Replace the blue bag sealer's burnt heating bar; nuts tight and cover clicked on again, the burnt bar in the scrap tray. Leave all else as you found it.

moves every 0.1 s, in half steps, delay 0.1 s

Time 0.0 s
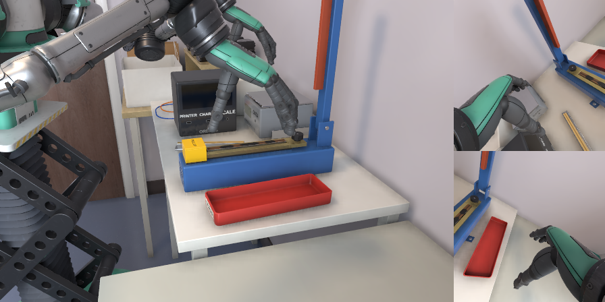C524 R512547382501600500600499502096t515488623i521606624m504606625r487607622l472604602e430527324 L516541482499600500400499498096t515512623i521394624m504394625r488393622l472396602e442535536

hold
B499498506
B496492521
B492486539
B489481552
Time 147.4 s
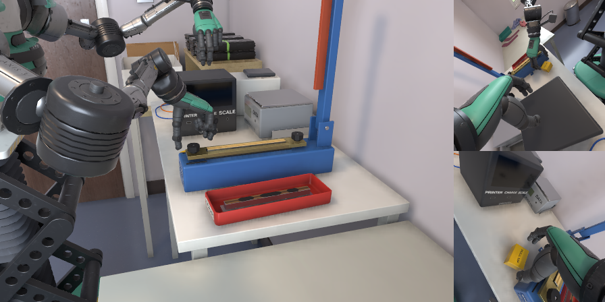C524 R482583451501600500573499568075t515502624i523592625m506592625r490540566l478540559e461535348 L485546515500600500476500597054t515488624i524419625m506418625r490460566l478461560e408532541

R500500500500500500500
hold
hold
hold
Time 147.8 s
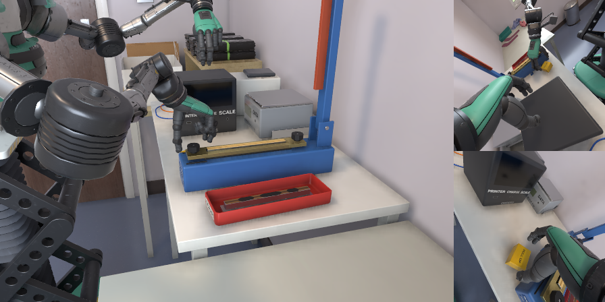C524 R482583451501600500572499569075t515502624i523592625m506592625r490540566l478539560e461536348 L485546515500600500476500597054t515488624i524419625m506418625r490460566l478461560e408532541

hold
hold
R501498499
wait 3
R497512500t500504500i500494500m500495500
R497524500
R497532500t500504500i500493500m500495500
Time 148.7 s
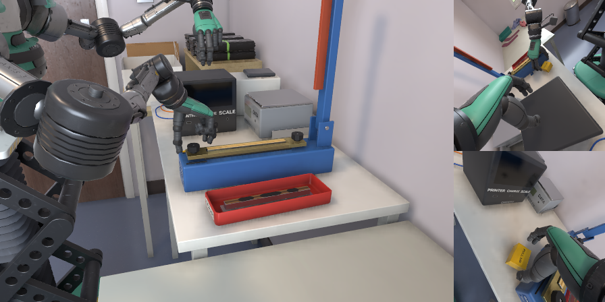C524 R482585451501600500572499569071t515503624i523589625m506589625r490540566l478539560e460536348 L485546515500600500476500597054t515488624i524419625m506418625r490460566l478461560e408532541

R494532500t500504500i500494500m500495500
R494528500t500504500i500494500m500495500
R497522500t500504500i500495500m500495500
R500512500t500504500i500495500m500495500
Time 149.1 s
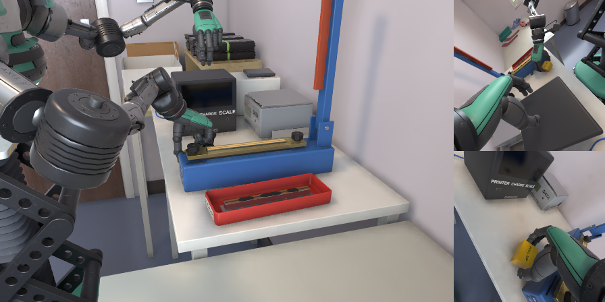C524 R481592451501600500572499569059t515508624i523581625m506583625r490540566l478539560e459539348 L485546515500600500476500597054t515488624i524419625m506418625r490460566l478461560e408532541

Rt500504500i500495500m500495500
Rt500504500i500495500m500495500
Rt500504500i500496500m500495500
Rt500499500i500501500m500495500
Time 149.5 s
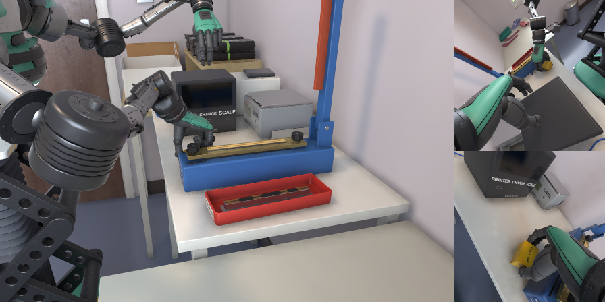C524 R482593451501600500572499569051t515511625i524577625m506578625r490540566l478539560e459539348 L485546515500600500476500597054t515488624i524419625m506418625r490460566l478461560e408532541

Rt501508499i500497500m500497499l501500499
Rt502529495i499487498m500489497r500500498l501501498
Rt504546486i498478495m500481493r500500497l501500497
Rt505550482i498475493m500476491l501500497
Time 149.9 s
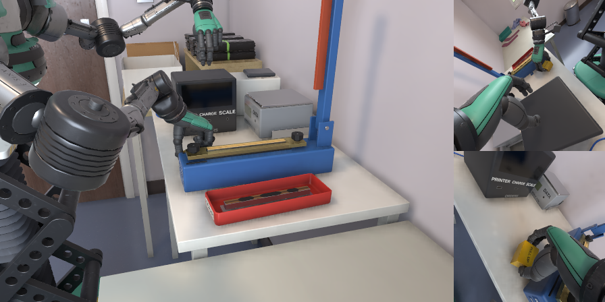C524 R481593451501600500572499569047t515513624i524576625m506576625r490540565l479539559e459539348 L485546515500600500476500597054t515488624i524419625m506418625r490460566l478461560e408532541

Rt505550481i497473492m499474490r500500497l501500497
Ri497472492r500500497
Rl500500498
R500496500r500500497l500500498
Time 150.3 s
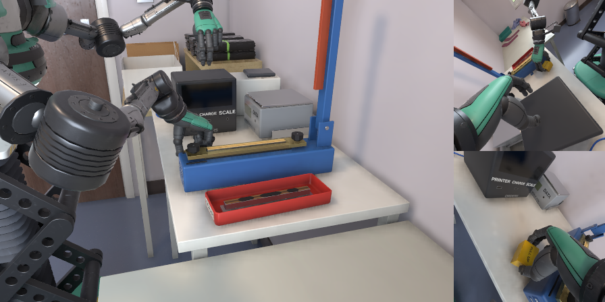C524 R481593451501600501572499569046t515514624i523575625m506576625r490540561l479539555e459539348 L485546515500600500476500597054t515488624i524419625m506418625r490460566l478461560e408532541

R500482500
R500464500500498500500r500501497l500501498
R500450497500488500500
R501440493500474500500e511460480
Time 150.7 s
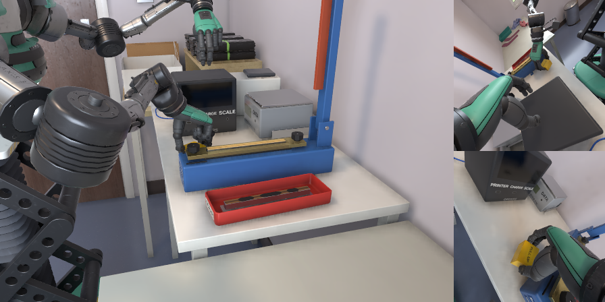C524 R481587451501600501571499570046t515514624i523575625m506576625r490540558l479540553e459538348 L485546515500600500476500597054t515488624i524419625m506418625r490460566l478461560e408532541

R501426490500458500500r500501499l500501499e511446472
R501418487500446500500
R501414482500438500500
R504422473501436501500r499501499l500501499
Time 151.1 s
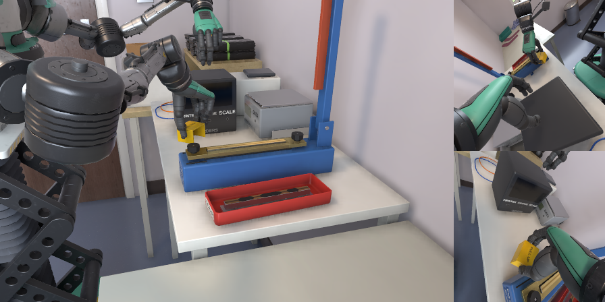C524 R482572448501600500544499590046t515514624i523575625m506576625r490541557l478541552e461528343 L485546515500600500476500597054t515488624i524419625m506418625r490460566l478461560e408532541

R507448450501436501500
R511478429500436500500
R511498421500440500500
R510510428500450503500
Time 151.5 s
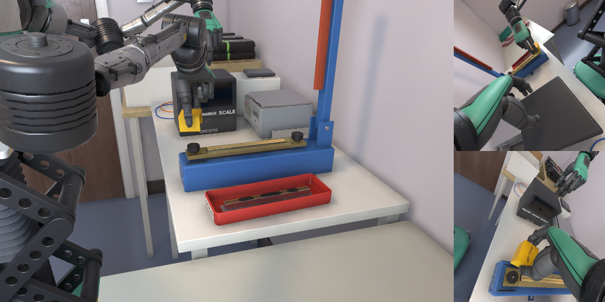C524 R483562437502600501499499600046t515514624i523575625m506576625r490542556l478542551e458521335 L485546515500600500476500597054t515488624i524419625m506418625r490460566l478461560e408532541

R505518449500466503500
R503524472499480501500
R501516487500490500500
hold
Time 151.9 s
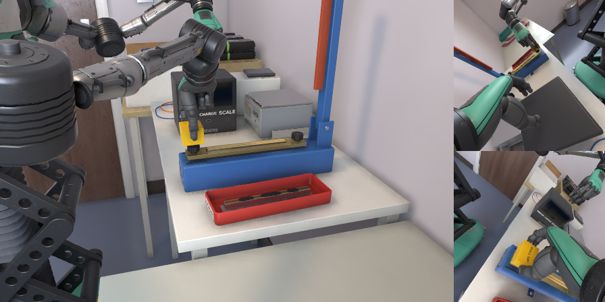C524 R484566427501600501476499597046t515514624i523575625m506576625r490542556l478542551e455522330 L485546515500600500476500597054t515488624i524419625m506418625r490460566l478461560e408532541

hold
hold
R503508503496500501500
R506516506494500503500
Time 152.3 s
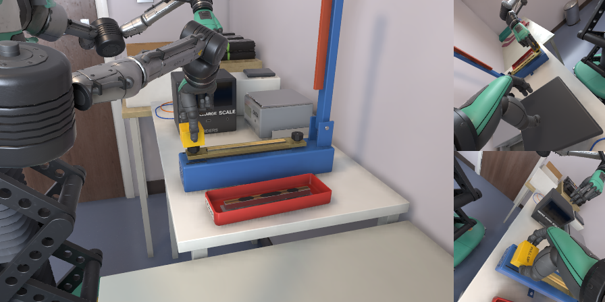C524 R484566427501600501476499597046t515514624i523575625m506576625r490542556l478542551e454522330 L485546515500600500476500597054t515488624i524419625m506418625r490460566l478461560e408532541

R504520504
R500524500
R499524499
R499524499
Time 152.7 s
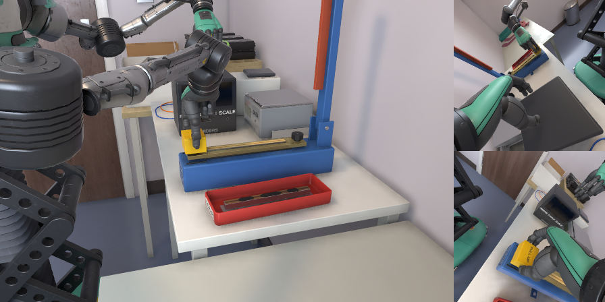C524 R485571428499600499476501597046t515514624i523575625m506576625r490542556l478542551e456524332 L485546515500600500476500597054t515488624i524419625m506418625r490460566l478461560e408532541

R500520500
R500516500
R500512500
R500512500
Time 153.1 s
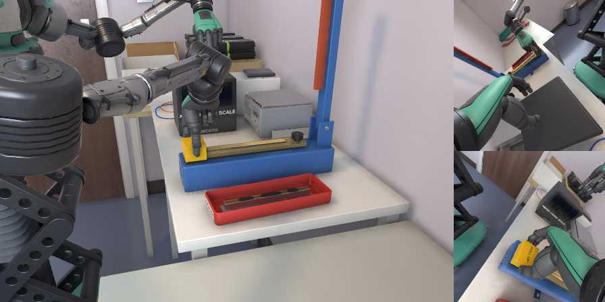C524 R485576428500600499476500597046t515514624i523576625m506576625r490542556l478542551e455525332 L485546515500600500476500597054t515488624i524419625m506418625r490460566l478461560e408532541

R499514499t504550481r500501499
R499518499
R500524497
R500528497
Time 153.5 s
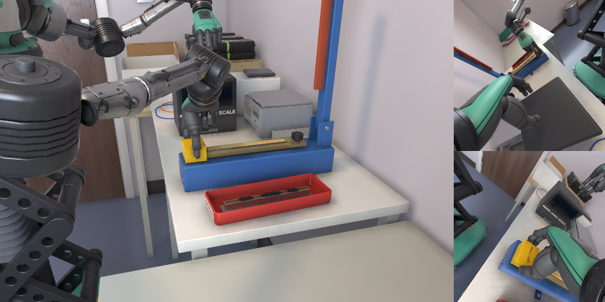C524 R485577428500600500476500597046t515514624i523575625m505575625r490543556l478542551e455526332 L485546515500600500476500597054t515488624i524419625m506418625r490460566l478461560e408532541

R500528497t506550480i498473492
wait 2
R500516497t502528495i498487498m500487497
R499506496t499500500i499500500m500500501e501494499
R500504497t500499500i500501500m500501500
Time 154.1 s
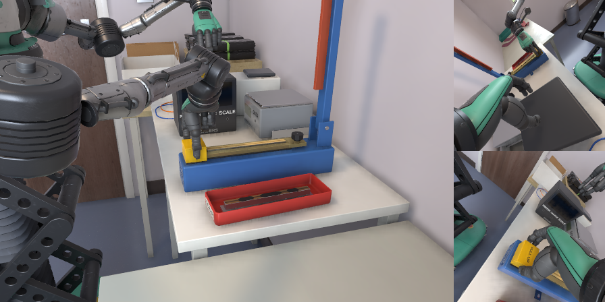C524 R485577428500600500476500597046t515513624i524575625m506575625r490543556l478542551e455526332 L485546515500600500476500597054t515488624i524419625m506418625r490460566l478461560e408532541

R500502497t500499500i500502500m500501500
R500500497t500499500i500502500m500501500
R500496497t500498500i500502500m500502500
R500482497t500494500i500508500m500509500r500499504l500499503
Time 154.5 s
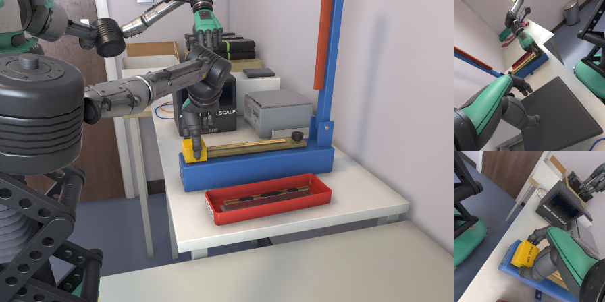C524 R485577428500600499476500597052t515511624i524578625m506578625r490543556l478542551e455525332 L485546515500600500476500597054t515488624i524419625m506418625r490460566l478461560e408532541

R500466497t500491500i500515500m500515500
R499458493t500494500i500511500m500512500r500498507l501498506
R496458482t500498500i500504500m500504500l500499503
R493454462i500498500m500498500r500500504l500500503
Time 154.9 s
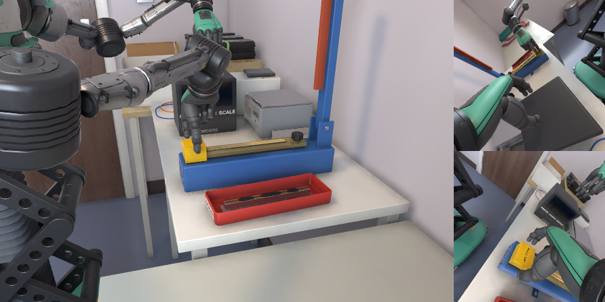C524 R484571427500600499476501597072t515503624i524591625m506591625r490541560l478540554e455523331 L485546515500600500476500597054t515488624i524419625m506418625r490460566l478461560e408532541

R490450442t500501500r500500502l500500502
R488444429r500500502
R488442424
R488444427r500500502l501500501
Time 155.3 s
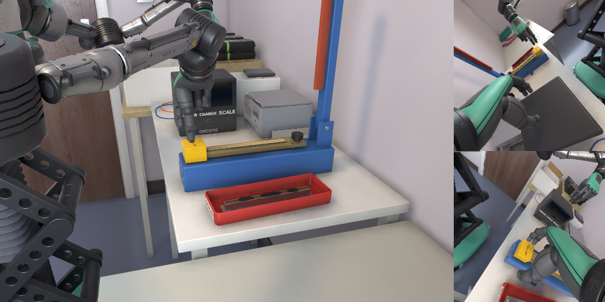C524 R482560416500600500476500597070t515504624i524589625m506589625r490541564l478540558e449518322 L485546515500600500476500597054t515488624i524419625m506418625r490460566l478461560e408532541

R488448435
R491460449
R496474465l500499501
R497486483
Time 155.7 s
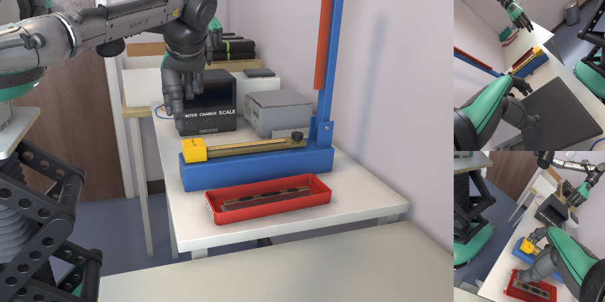C524 R479549401500600500476500597070t515504624i524589625m506589625r490541566l479540559e438511313 L485546515500600500476500597054t515488624i524419625m506418625r490460566l478461560e408532541

hold
R500500500
hold
hold
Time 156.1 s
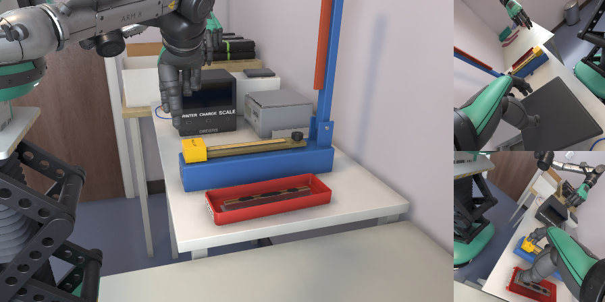C524 R479548400500600499476501597070t515504624i524589625m506589625r490541566l478539560e438511313 L485546515500600500476500597054t515488624i524419625m506418625r490460566l478461560e408532541

hold
hold
hold
hold
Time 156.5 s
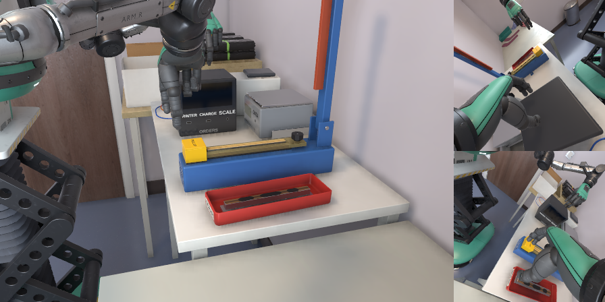C524 R479548400500600499476501597070t515504624i524589625m506589625r490541566l478539560e438511313 L485546515500600500476500597054t515488624i524419625m506418625r490460566l478461560e408532541

hold
hold
hold
hold
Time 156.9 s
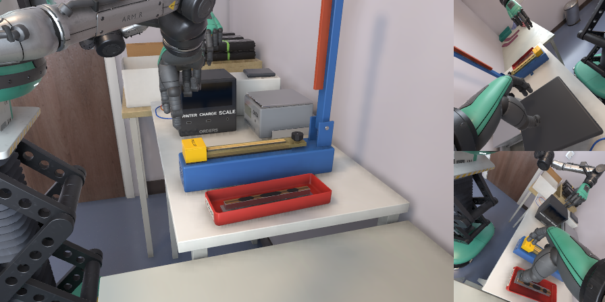C524 R479548400500600499476501597070t515504624i524589625m506589625r490541566l478539560e438511313 L485546515500600500476500597054t515488624i524419625m506418625r490460566l478461560e408532541

done
